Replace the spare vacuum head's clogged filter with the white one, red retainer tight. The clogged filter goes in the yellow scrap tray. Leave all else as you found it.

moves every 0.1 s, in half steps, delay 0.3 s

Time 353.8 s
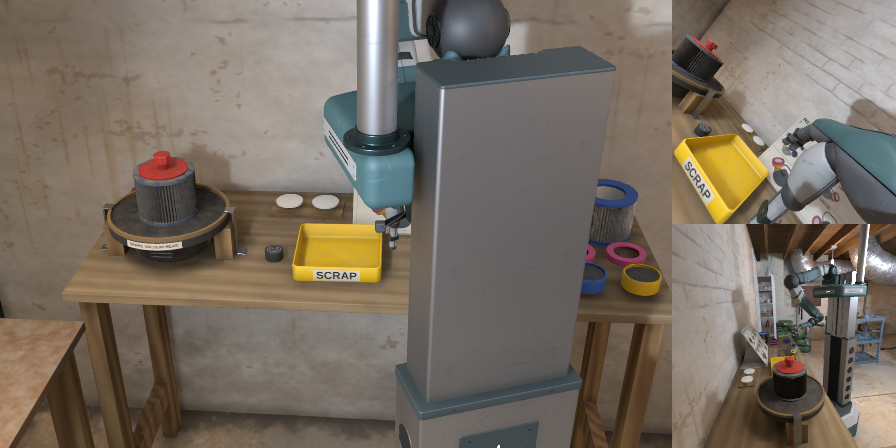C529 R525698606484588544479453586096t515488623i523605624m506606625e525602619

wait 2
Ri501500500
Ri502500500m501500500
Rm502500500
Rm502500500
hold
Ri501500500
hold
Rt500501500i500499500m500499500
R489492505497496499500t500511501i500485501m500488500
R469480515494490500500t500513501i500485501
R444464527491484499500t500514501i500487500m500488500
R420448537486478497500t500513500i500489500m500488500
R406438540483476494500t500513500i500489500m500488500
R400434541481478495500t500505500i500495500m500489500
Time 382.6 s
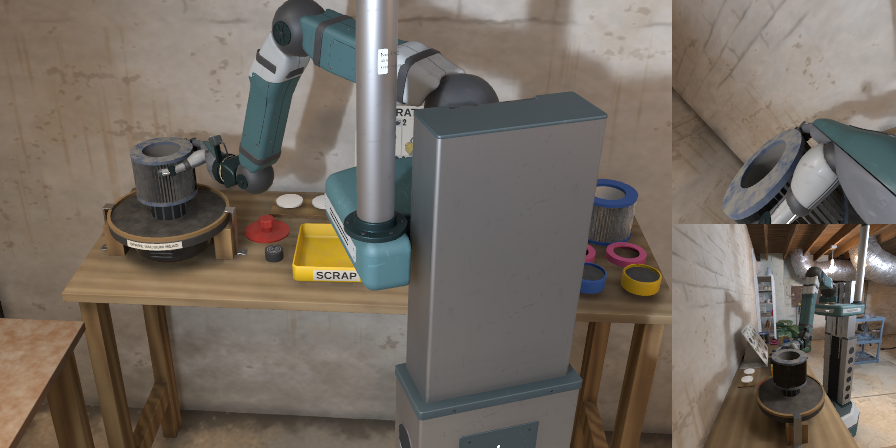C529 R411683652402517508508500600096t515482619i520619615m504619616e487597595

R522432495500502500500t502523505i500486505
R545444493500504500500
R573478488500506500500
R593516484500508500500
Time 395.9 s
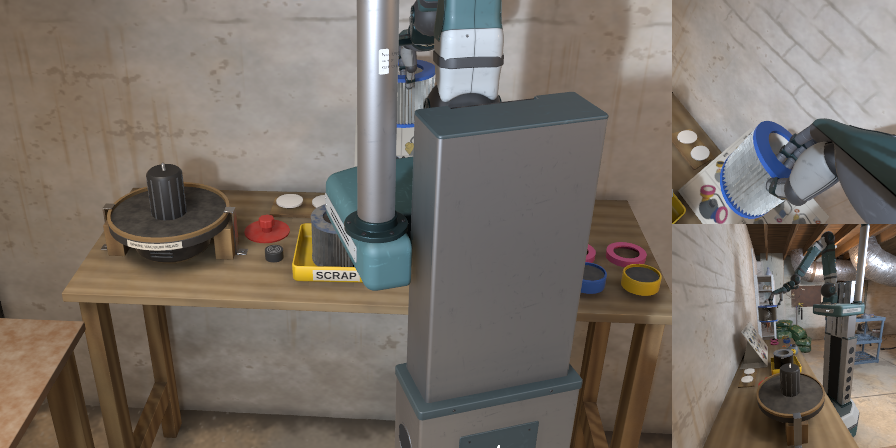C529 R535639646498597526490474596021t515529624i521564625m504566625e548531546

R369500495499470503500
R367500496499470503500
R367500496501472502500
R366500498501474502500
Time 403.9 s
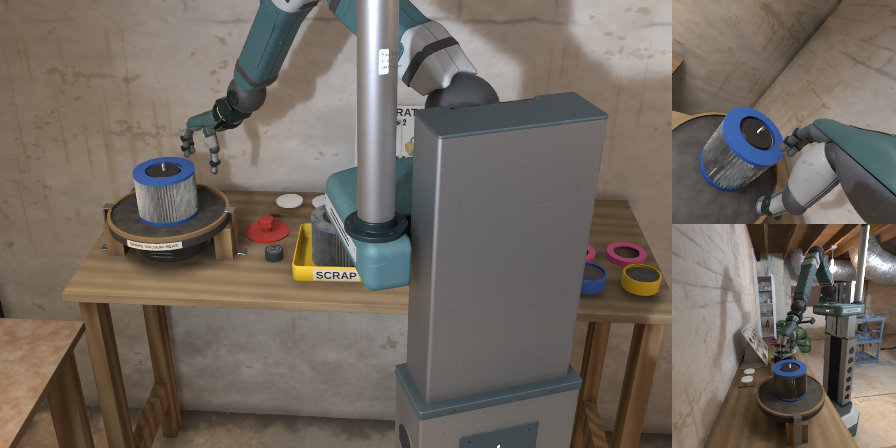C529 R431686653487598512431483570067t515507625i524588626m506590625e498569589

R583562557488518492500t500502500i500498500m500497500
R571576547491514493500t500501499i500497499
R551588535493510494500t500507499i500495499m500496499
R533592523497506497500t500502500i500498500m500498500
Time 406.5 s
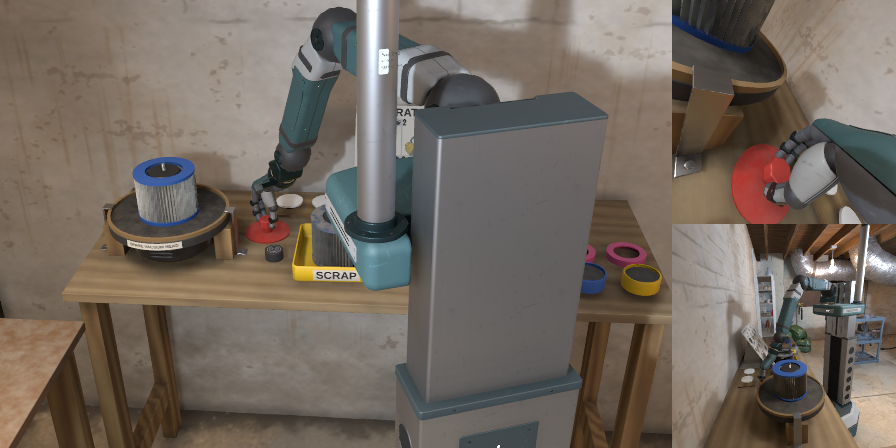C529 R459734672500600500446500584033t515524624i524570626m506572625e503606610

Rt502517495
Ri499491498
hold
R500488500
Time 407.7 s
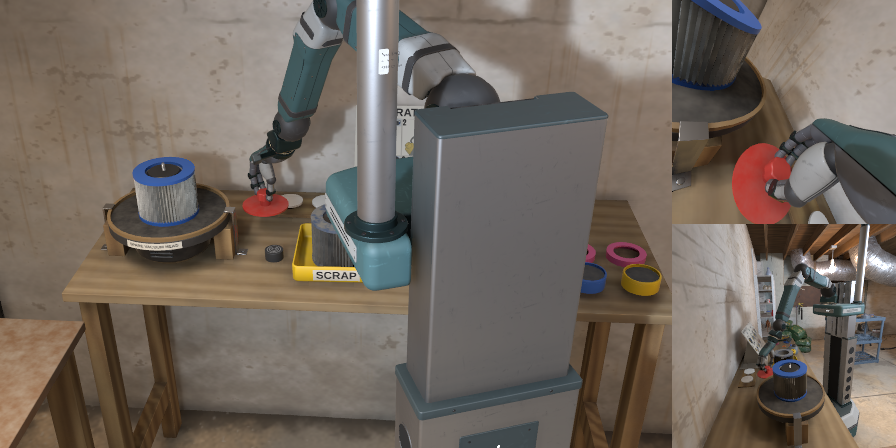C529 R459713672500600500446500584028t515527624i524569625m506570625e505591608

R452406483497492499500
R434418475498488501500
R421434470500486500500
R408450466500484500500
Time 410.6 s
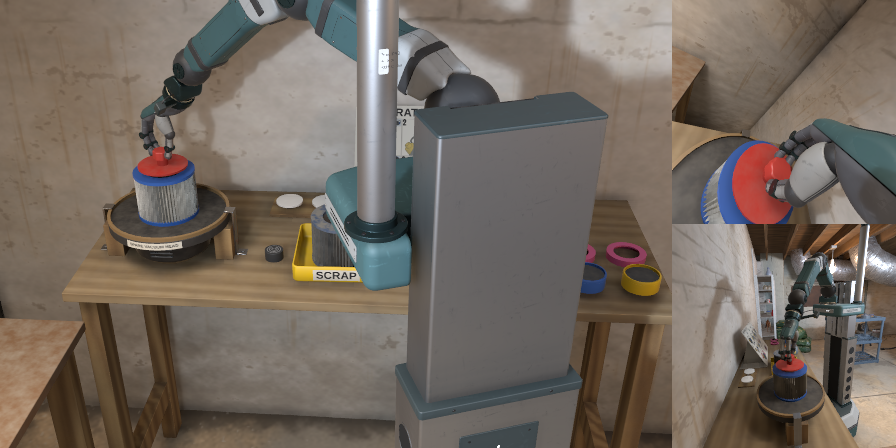C529 R407680652500600500423500564027t515527624i524569625m506570625e489581589

R500508500t502520494i499490497m500491497
Rt500507498i500496499m500496499
Rt500499500i500501500m500501500
R502506499503500503500t500497500i500503500m500503500
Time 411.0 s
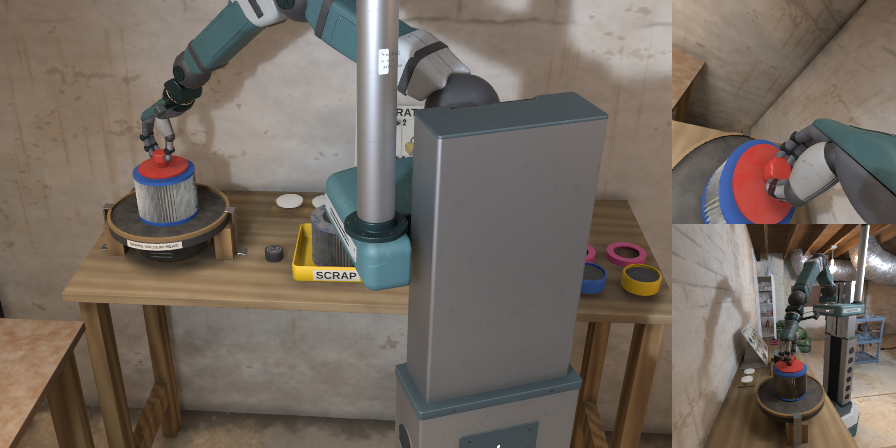C529 R407681653500600500423500564027t516527624i523569625m506570625e489582589

R503508497504500505500t500495500i500505500m500505500
R506508498507500508500t500481500i500517500m500517500
R506508498509500511500t500481500i500519499m501520499
R507510497509500511500t500487500i500511500m501510500
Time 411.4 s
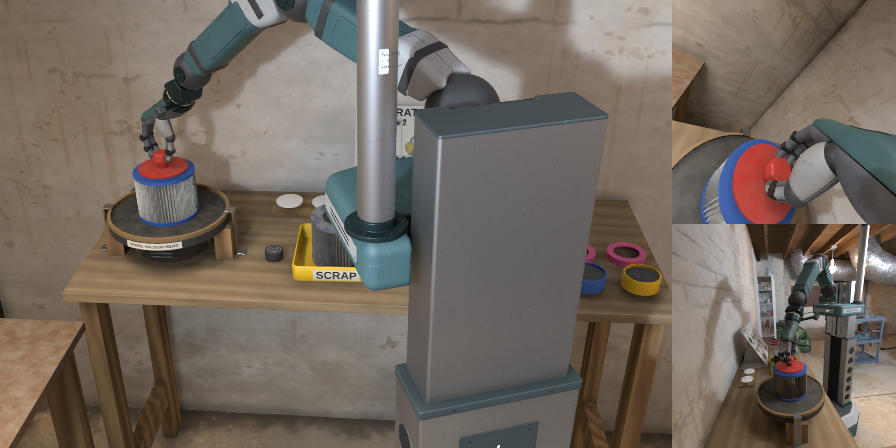C529 R407682653499600501423499564032t516525624i523571625m506572625e489582589

R500512494508498510500i500502500
R462510481505494507500m500497500
R425508474501490502500m500498500
R410510502500492500500
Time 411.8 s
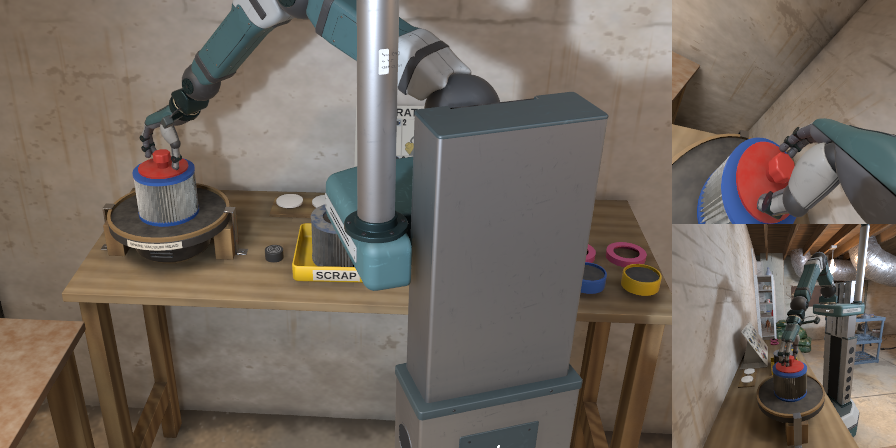C529 R408684652492599506424490564068t516507624i523589625m506590625e490580589

R418510542t500503501
R456510578501504502500
R498510596501510502500t497504500
R545510585501512502500t495502500
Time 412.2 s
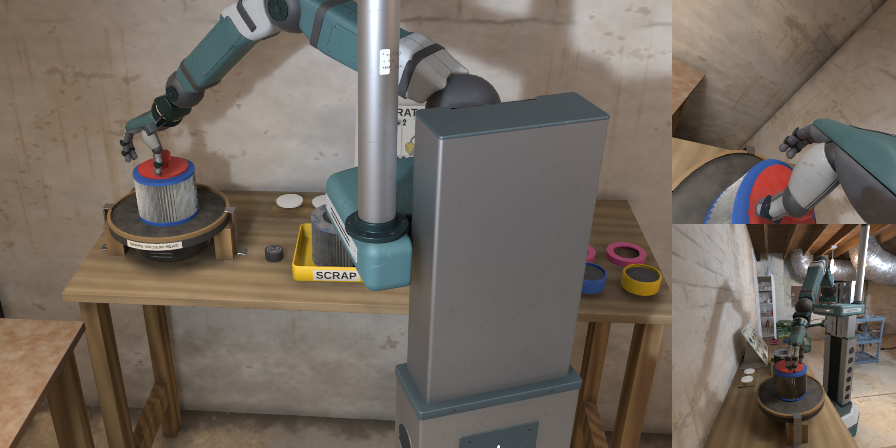C529 R395685650489599508421487560069t516504624i523588625m506587625e484588587

R580510558503512501500
R593510512503510501500t495496500
R589510464t496493500
R556510425500498500500t498492500
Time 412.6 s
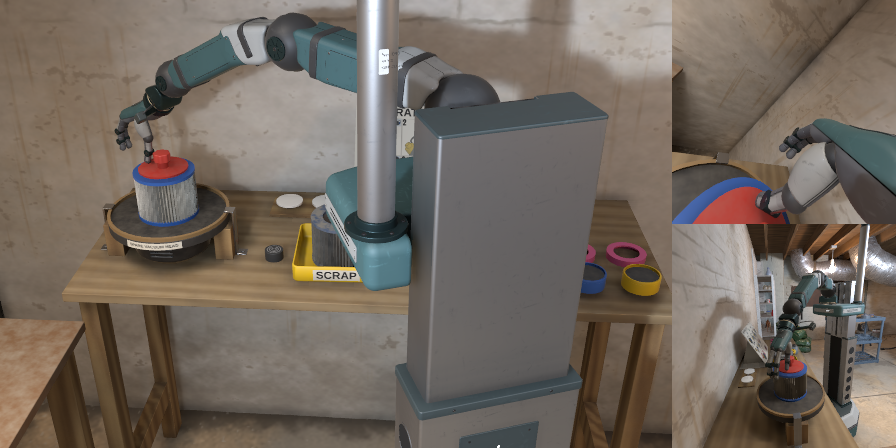C529 R393685666490599508425487565061t518511624i523588625m506587625e485603594

R514510408499490498500t500491500
R466510417499486498500t500492500
R430510438500486500500t500491500
R413512481500490500500t502492500
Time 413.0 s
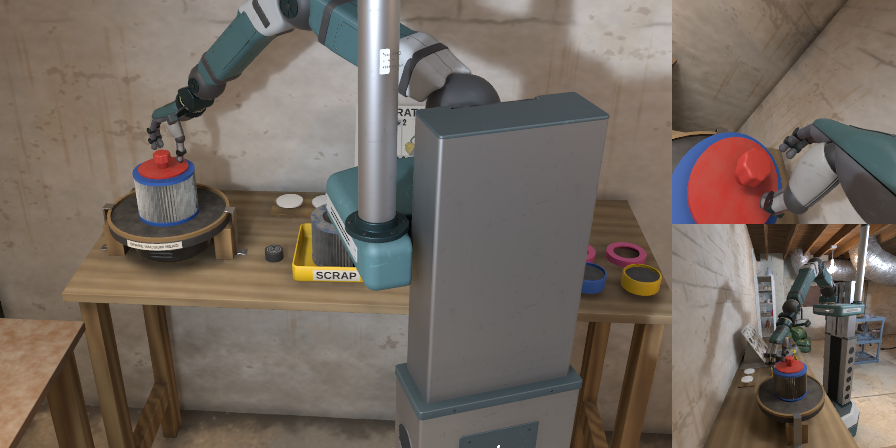C529 R409685661489599509427486567062t513511624i523588625m506587625e490584592

R413512525
R443512566500502500500t504498500
R481512592501508502500t503503500
R532510589501512502500t499505500
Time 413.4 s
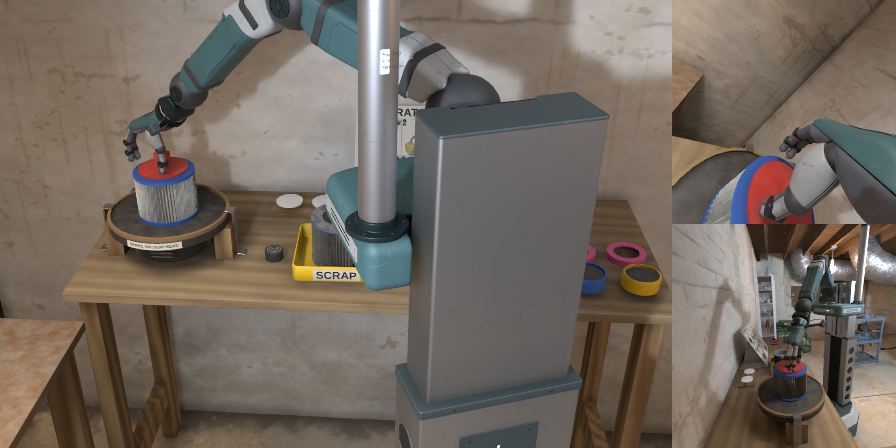C529 R397685650489599508421486560070t511503624i523588625m506587625e485587588

R571510568501514502500t496505500
R590510526503510503500t495503500
R591510478503506501500
R565510437502498499500t495501500
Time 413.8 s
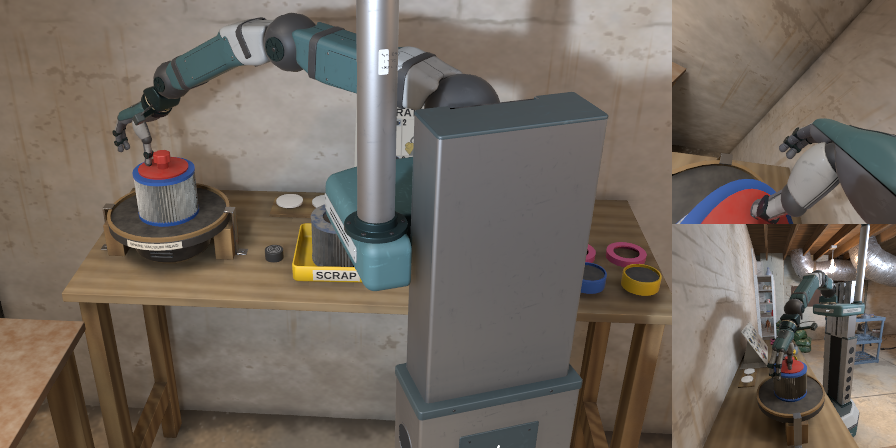C529 R392685665490599508424488564070t519503624i523588625m506587625e484603593

R529510413502492499500t494499500
R481510411500488500500t495496500
R440510427499486498500t496493500
R416510469499488498500t499491500
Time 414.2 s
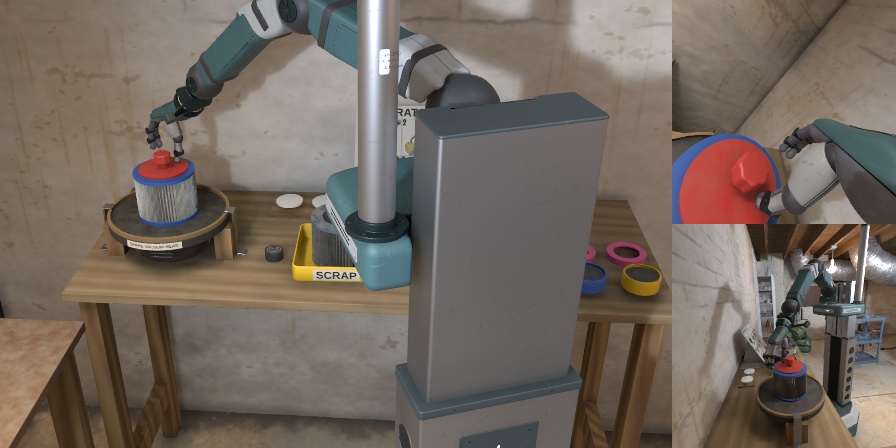C529 R408685663490599509427486567063t517510624i523588625m506587625e490586593

R409510511500492500500t502491500
R431510554500500500500t504494500
R467510584501508502500t505498500
R518510592501512502500t503501500
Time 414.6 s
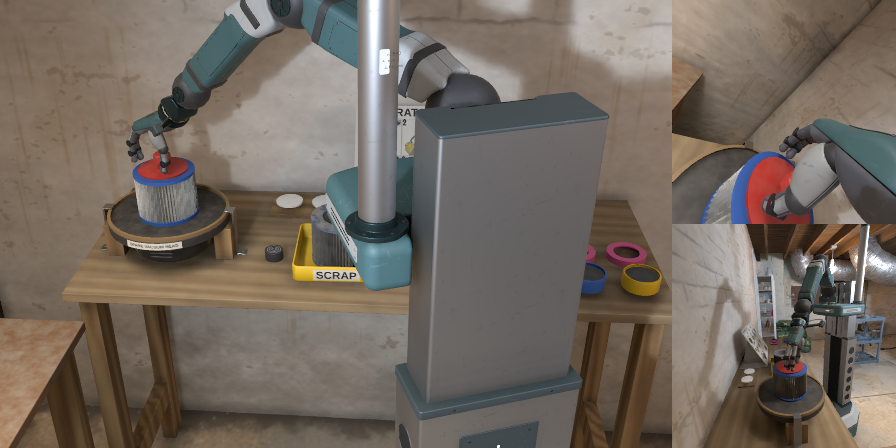C529 R398685650489599508421487560065t509508624i523588625m506587625e486586588

R559510577501514502500t499503500
R587510540503512501500
R595510496503508501500t496500500
R574510448503500501500t496499500
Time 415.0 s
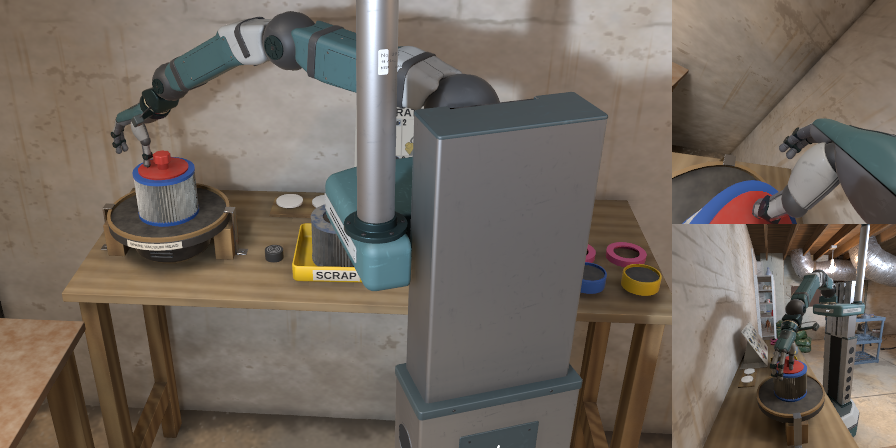C529 R391685664490599508424487563070t518503624i523588625m506587625e484603593

R542510418500494500500t495498500
R496510409499488498500
R452510420499486498500t496494500
R421510454500486500500t499493500
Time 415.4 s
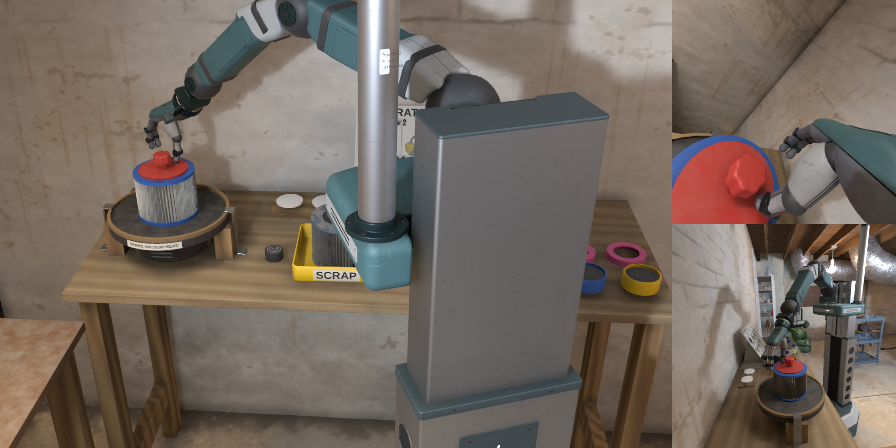C529 R407685664489599509427486567064t517508624i523588625m506587625e490588594

R411508489500490500500t501493500
R439500503t503495500
R481490501t505498501
R528484489501502502500t505501501
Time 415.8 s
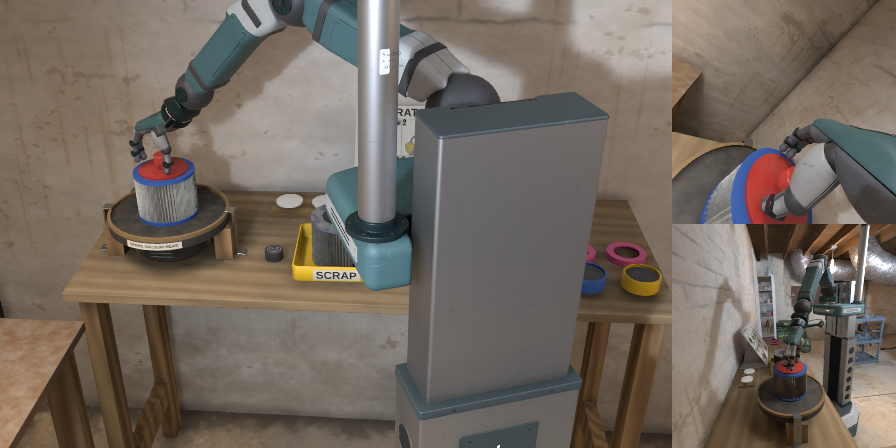C529 R400686649489599508422486561066t511507624i523588625m506587625e486585588

R558484483504500500500t502505500i500495500m500496500
R550488490522478491500
R526494500544456480500t500509500i500495500m500495500
R515500505558442472500t500505500i500495500m500495500
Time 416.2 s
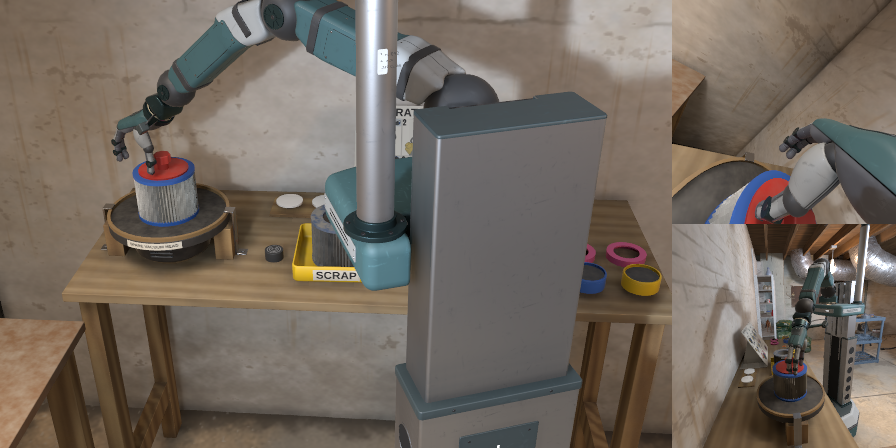C529 R395684649489599508421487559070t514502624i523588625m506587625e485587587

R517500504562442471500t500510500i500495500m500495500
R521502504559448474500t500504500i500495500m500495500
R522506506553456476500t500509500i500495500m500495500
R517508506540468482500t500504500i500495500m500496500
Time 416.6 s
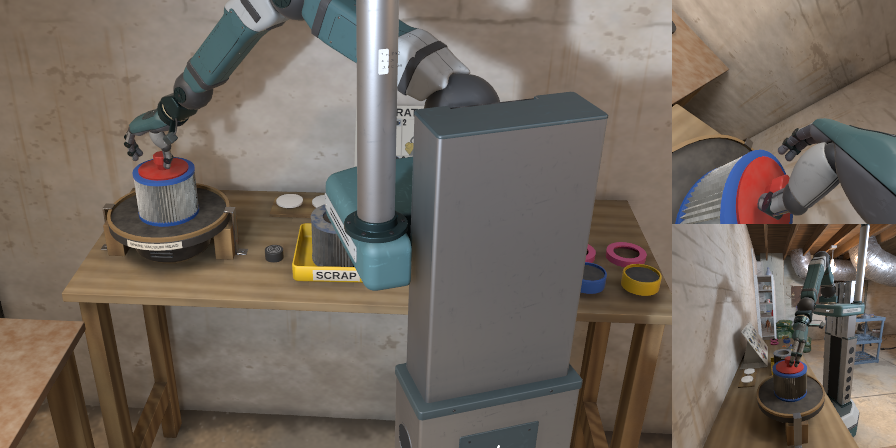C529 R402682649495594534406484531056t515510624i523582625m506582625e487579585

R510506504525480488500t500504500i500495500m500496500
R505502502512490493500t500503500i500495500m500496500
Rt500504500i500495500m500496500
Rt500504500i500495500m500496500
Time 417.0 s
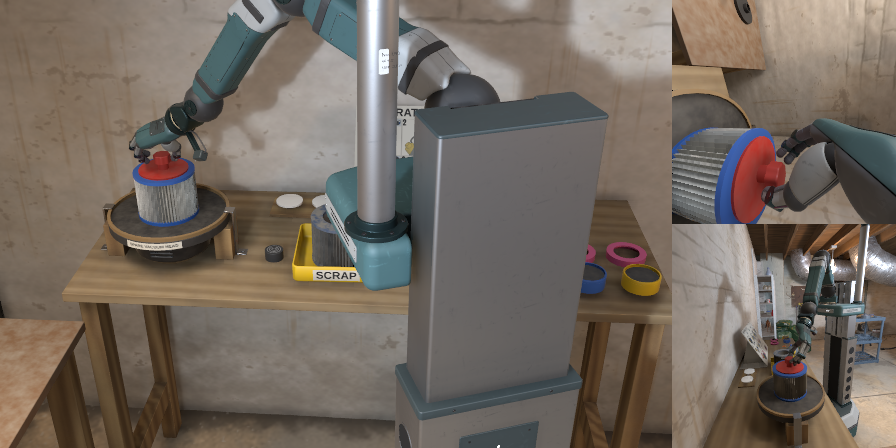C529 R406683651494576565400496495042t515518624i523575625m506575625e488578585

R501500502500500500500t500504500i500499500m500496500
R503500501t500504500m500501500
Rt499500500i500499500m500500501
Rt500509498i500493499m500494499
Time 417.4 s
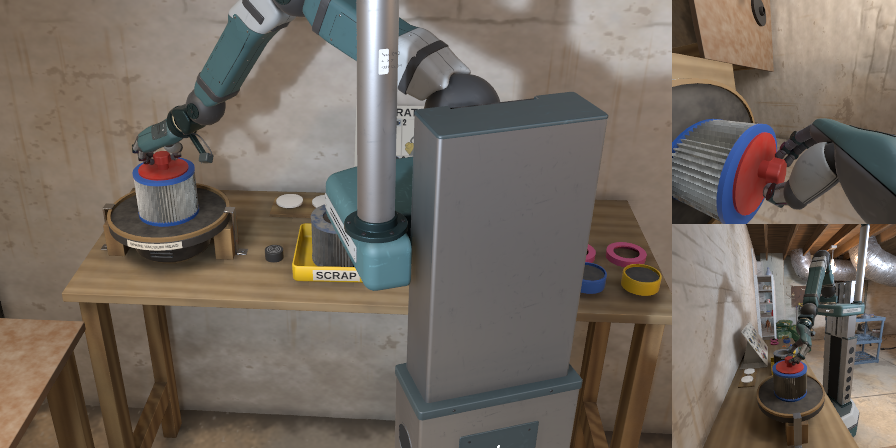C529 R407683652493572569401500490034t515522624i523570626m506571625e488578585

Rt502520494i499487497m500489496
Rt503527490i498484495m499486494
Rt502526491m499487495
Rt502527491i498484496m499486495
hold
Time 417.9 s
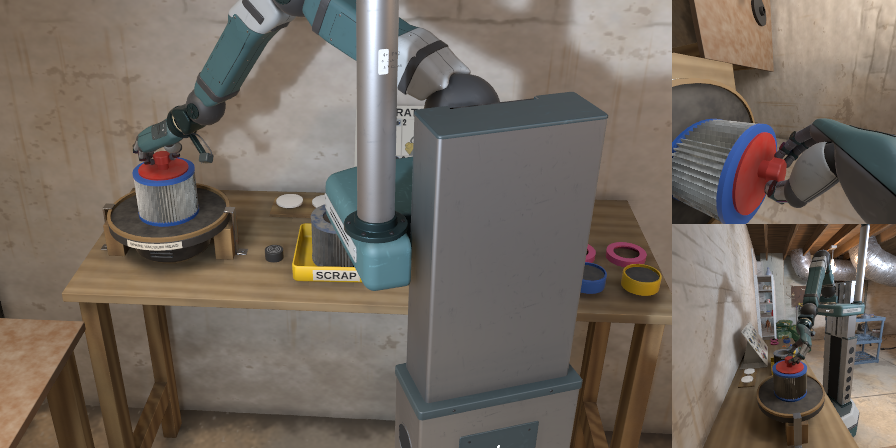C529 R407683652493572569401500490028t515526624i524568625m506570625e488578585

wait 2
R500498504474516500500
R497494508450536499500
R497494508443544504500
R499496507448548506500
R500496506454550510500t505528491
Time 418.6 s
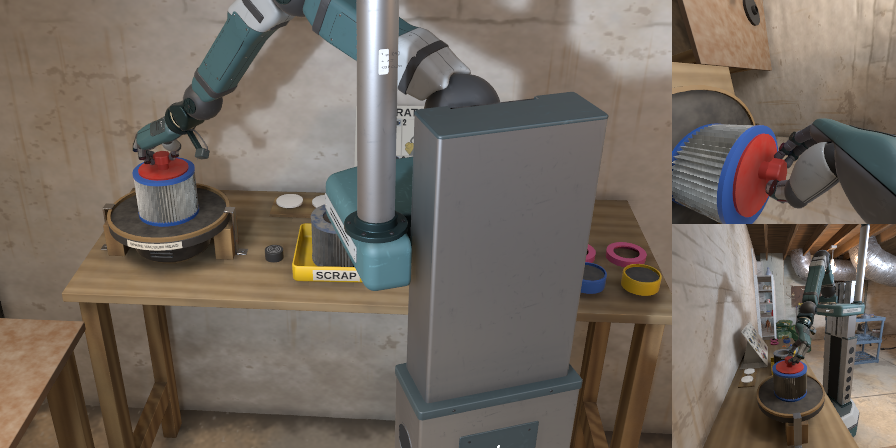C529 R407683651498580559400499498028t514526624i524568626m506569625e488578585

R500498506458552513500
R502496506461552516500t508528491i498488496
R502496506464554519500t510528490
R505498507468554522500
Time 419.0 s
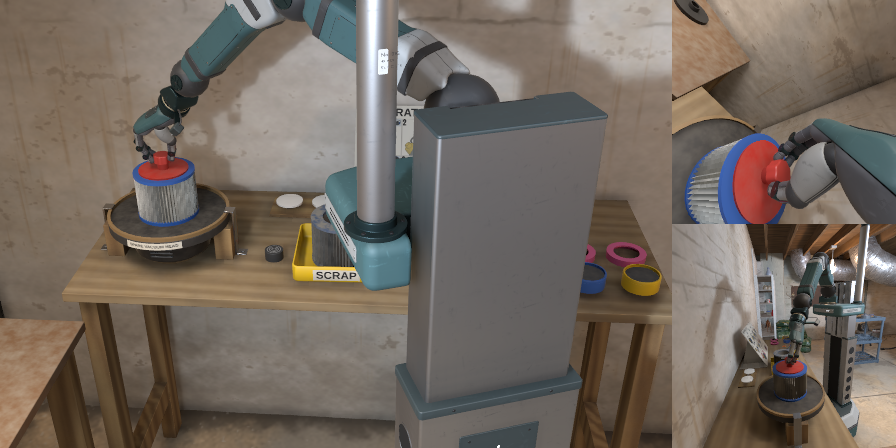C529 R406683652508597525406499533027t510526624i524565625m506570624e488581587

R507500508471554525500t511527490m500485495
R507500508473554528500
R510500509474554532500t513526491m499483495
R512500508478552535500
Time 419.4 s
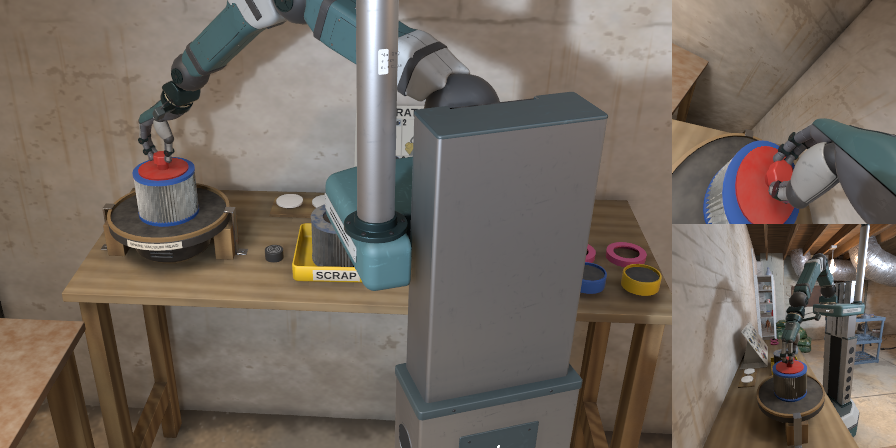C529 R406682651498600498426500567025t510528623i524564625m506571625e488582589

R516500508480548536500t506522492m498481494
R517500506486532523500t499519493i498490497m498478493
R517504506t495514494m498482494
R517504504498504501500t495510496i499492498m498482494
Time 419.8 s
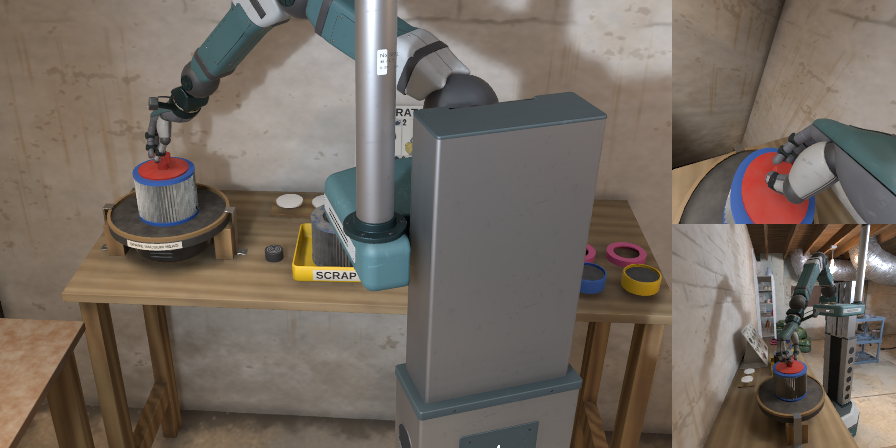C529 R405682651470595486455499590014t522536622i524560624m507571625e490580589

Rt495511496m498482494
Rt495512495i499492497m499481493
R518506501t496512495m499483493
R517506500501498497500t494501500i500502500m499490496
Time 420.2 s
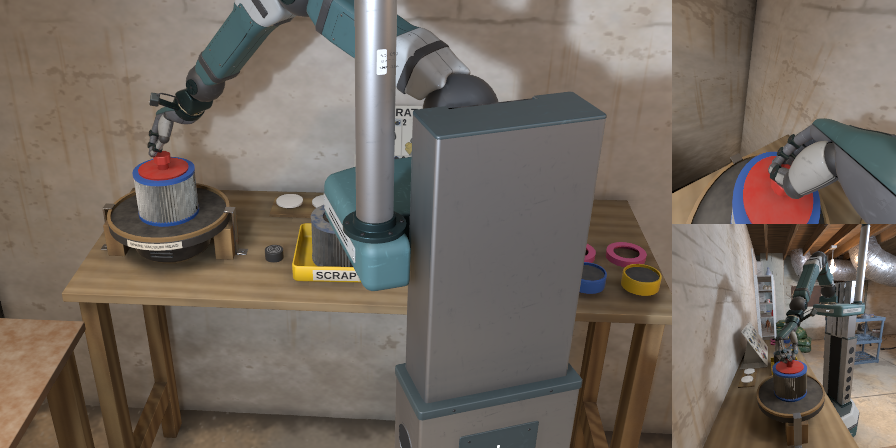C529 R404681652462591486464500593003t524544619i523556623m507569626e490579589

R517506500500496496500t492479505i501515503m499506499
R516508502504492494500t491468505i502528502m499512499
R514508503511486489500t491465504i501524502m499514499
R508512499521472483500t489465500i499519499m500514500
R499506498530460479500t496484499i499508499m500508500
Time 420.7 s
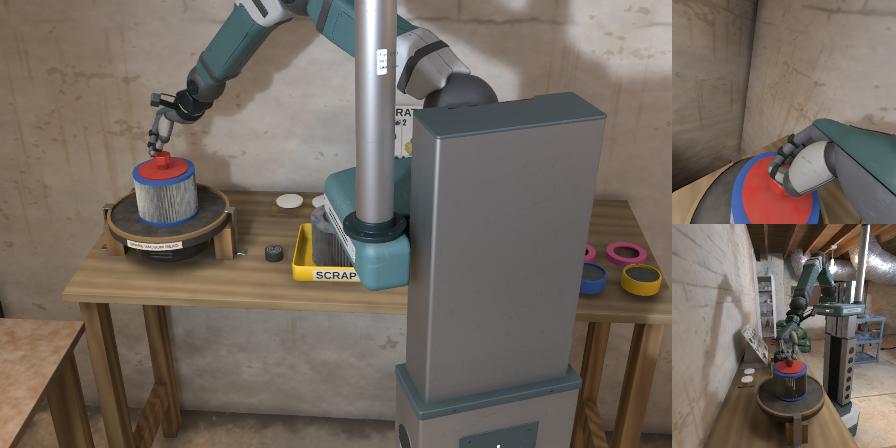C529 R405681652463592486463499593007t524543620i524559624m507570626e491579589

R500508494533456476500t499496500
R501510493531458476500t501503500
R502514495525466481500
R495514493517476489500t501502500
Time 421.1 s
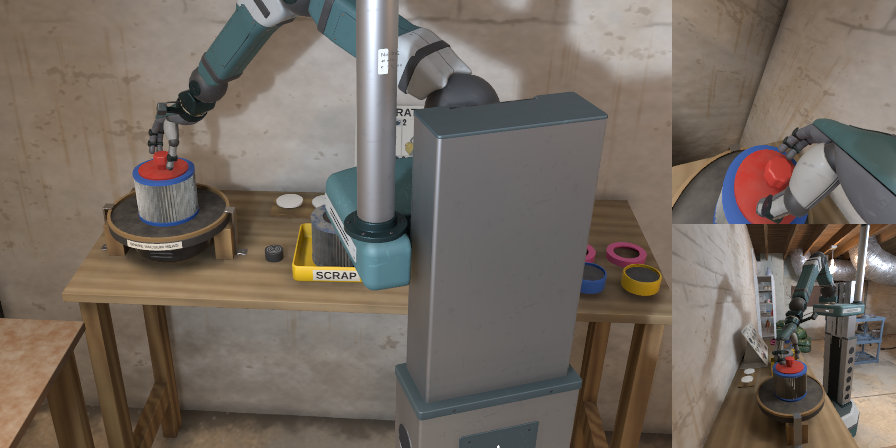C529 R407683653475597493446492584069t514503624i524587625m506587625e491579589

R460510482509482494500
R422508473504486498500
R406510503500492500500
R417510545
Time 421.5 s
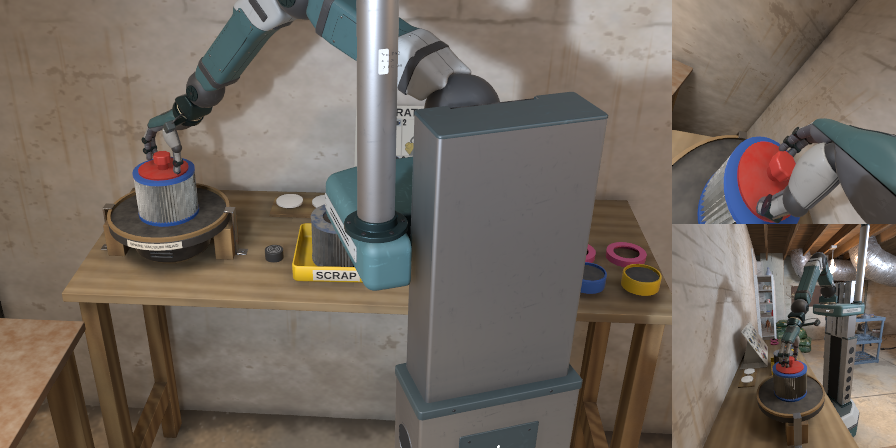C529 R408686652489599507425487565067t514505624i524587625m506587625e489581589

R458510582501506502500t504505501
R505508597502512504500t503508501
R551508583502516504500t500509501
R582510553502514504500t497508500
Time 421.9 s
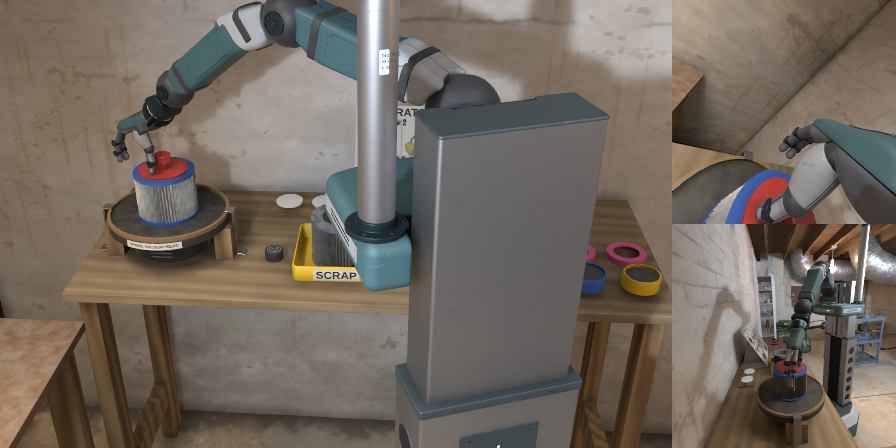C529 R391686653490599508421488559071t514501624i524587625m506587625e483595589

R593510506503510503500t494504500
R586510457t493500500
R548508420500496500500t493495500
R509508406499490498500t495491500
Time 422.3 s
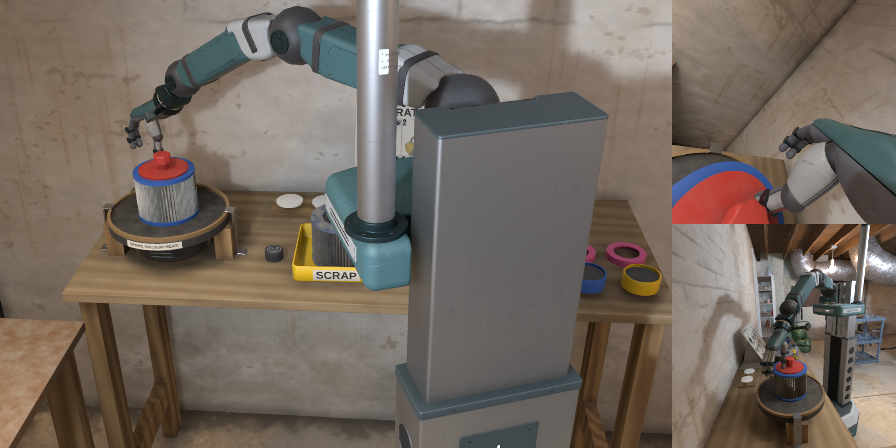C529 R398686669490599508426487567062t521511625i524587625m506587625e487599595

R493498436499492498500t498488500
R496488474504492498500t501492500i500496500m500496500
R495484493522474491500t502496500
R493486492541452479500t503504500i500494500m500495500
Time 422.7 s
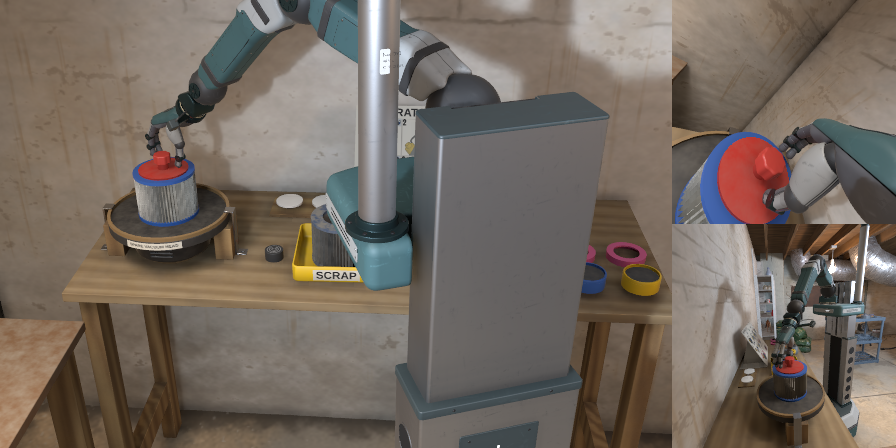C529 R409686655489599509425486565057t511515624i524587625m506587625e490582590

R491494489555440471500t503505500i500495500m500495500
R494498490562438471500t502510500i500494500m500495500
R499500492560442472500t501505500i500495500m500495500
R502502495552452475500t500509500i500495500m500495500
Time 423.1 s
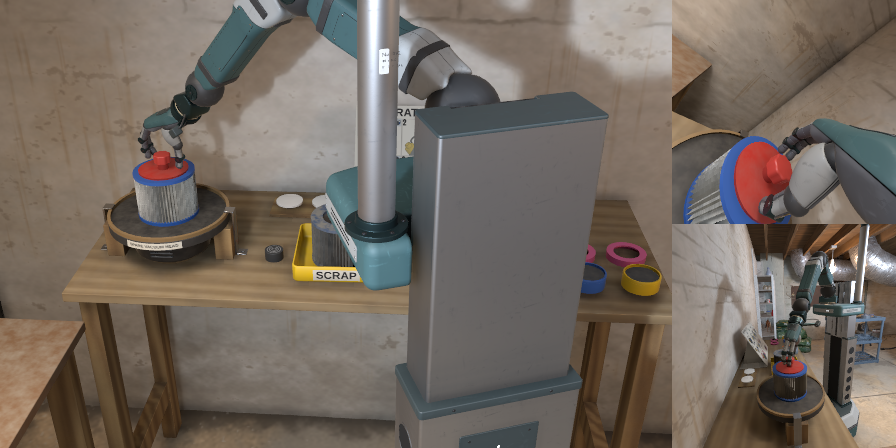C529 R407683652494597523413484546060t513508624i524583625m506583625e489579588

R503504497540466482500t500503500i500496500m500495500
R503504497525478488500t500503500i500495500m500495500
R502502499513490495500t500503500i500496500m500495500
Rt500504500i500496500m500495500
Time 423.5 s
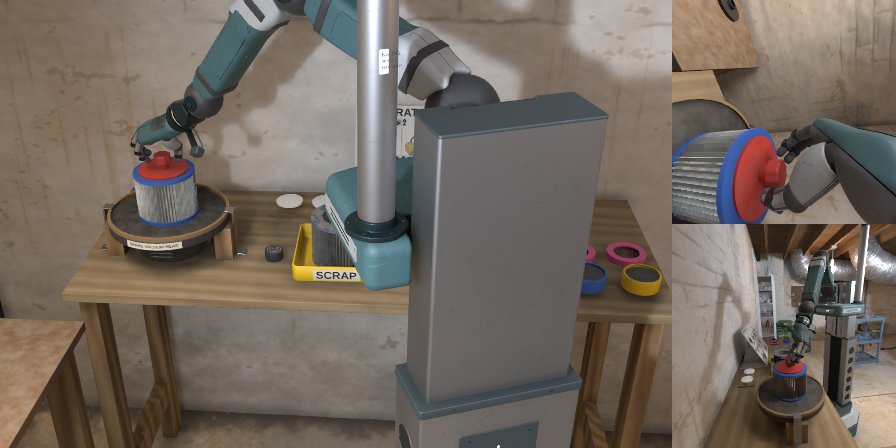C529 R407682652495580560400494501045t515516624i524576625m506577625e488578585

R503500501500500500500t500504500i500496500m500495500
Rt500504500i500496500m500499500
Rt500504500i500501500m500500499
Rt500504500
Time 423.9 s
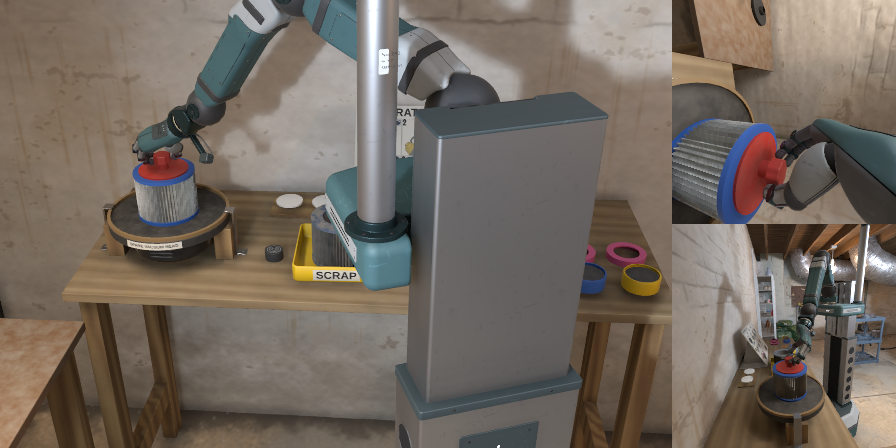C529 R407683652493572569401500490035t515521624i524571625m506571626e488578585

Rt501508498i499494499m500493498
R500500500t502518495i498488497m499487496
Rt502526491i498484496m499483494
Rm499485495
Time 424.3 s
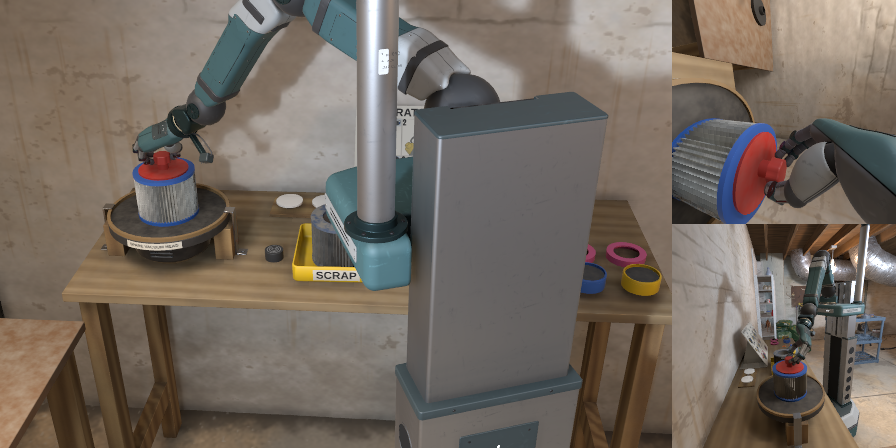C529 R407683652493572569400500490032t515524624i524571625m506572625e488578585

Rm500485495
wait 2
R499498503474516500500
R496496506450534499500
R497494508442544502500
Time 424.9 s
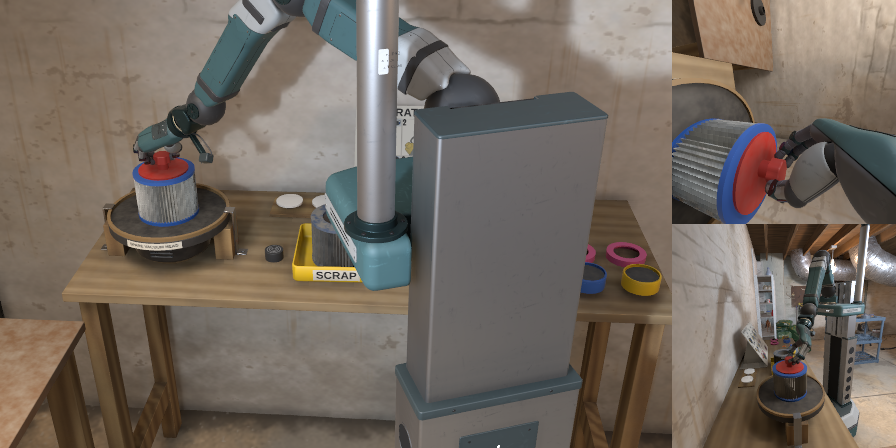C529 R407683652493572569400500490028t515526624i524569625m506569625e488578585

R499496507448548506500t505527491
R500496506454550510500
R500496506458552513500t509528491i498490497
R502496506461552516500t512527491
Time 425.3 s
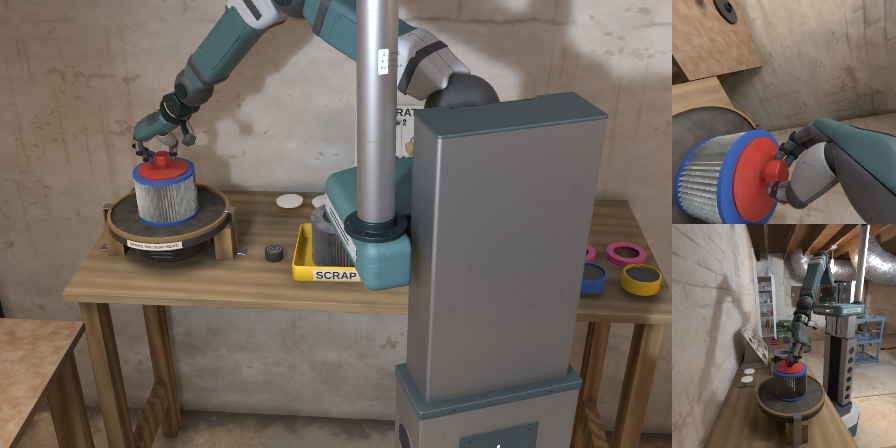C529 R406683652506591541401500515027t511525624i524566625m507569625e488579586

R503496507464554519500
R506498510468554522500
R509500511471554525500t512526491m498483494
R512500513473554528500t506526491i499492498m498479493
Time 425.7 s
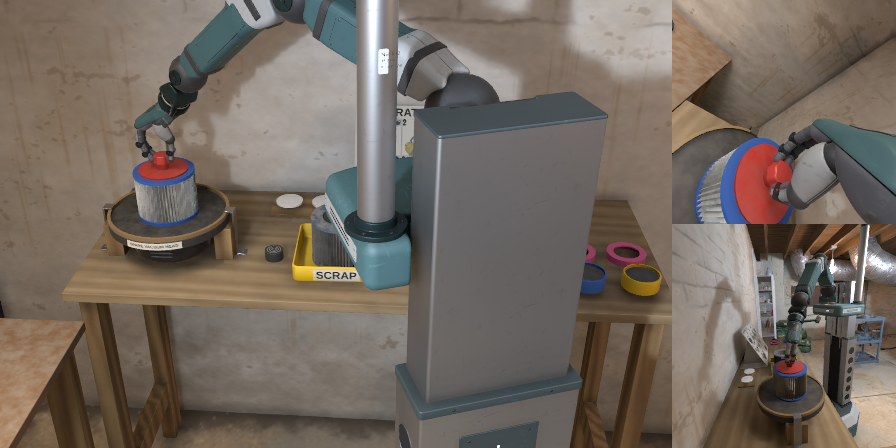C529 R406682651505599510414500551025t509526624i524563624m507570625e488582588

R515502511473554530500t500520492i499493498m498478492
R520502513476554536500t496516494i499493498m499482494
R526506511479550534500m499482494
R526506507487530522500i499494498
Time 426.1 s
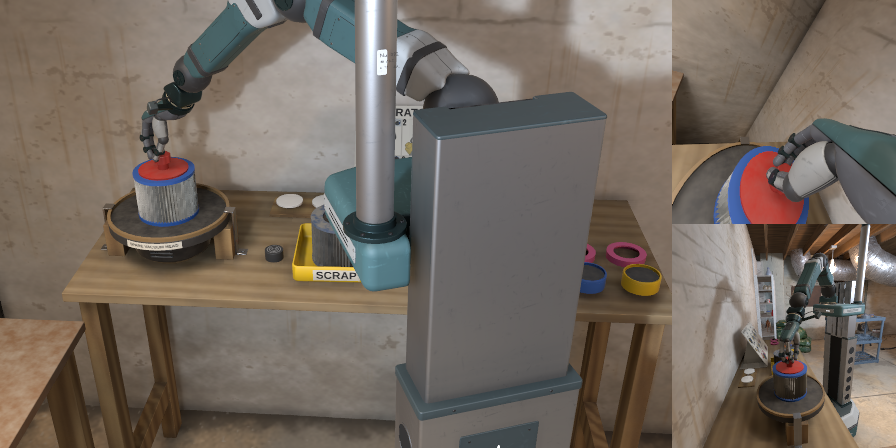C529 R404681651485598490440499580006t523542620i523557623m507569625e489581589

R522506506495512509500t496510496i499493498m498481493
Rt496511495m497480492
R521506504t496512495i499493498
Rm497483494
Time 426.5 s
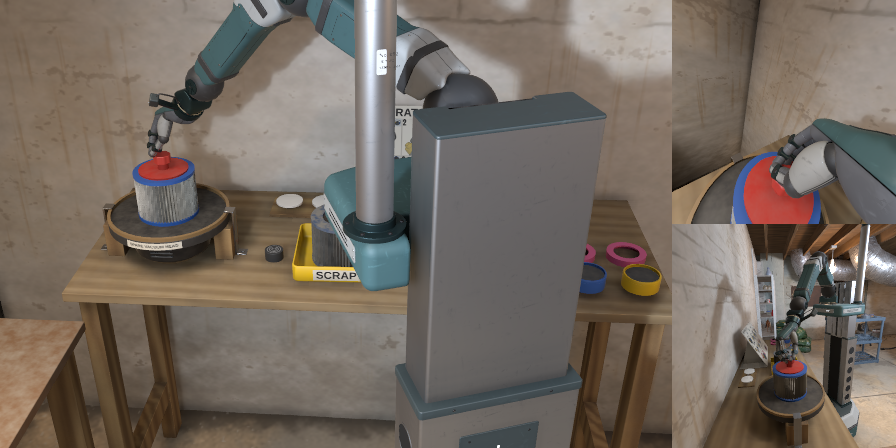C529 R404681652462592486463499593002t523545619i522556623m508568626e490579589

R520506503498500496500t494501500i500502501m498489496
R519506503500498496500t493478505i501514503m499506499
R519508503506492493500t492463505i502526503m499515499
R518510501511486489500t491462504i501524501m499515499
R511512500519472484500t489465500i500519499m499515499
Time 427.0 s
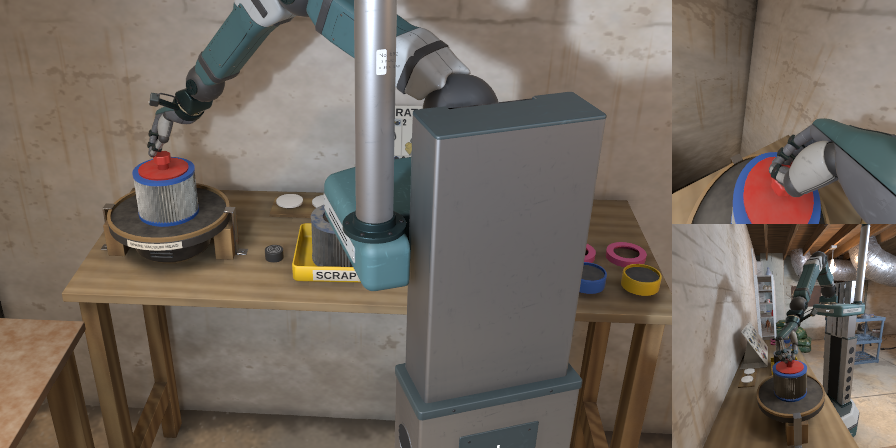C529 R404681652462591486464499593003t523545620i523557624m508568627e490579589

R499506498530460479500t497487499m499507499
R498508494533456476500t500498500
R501510493531458476500t501504500i500501500
R502512495525466481500
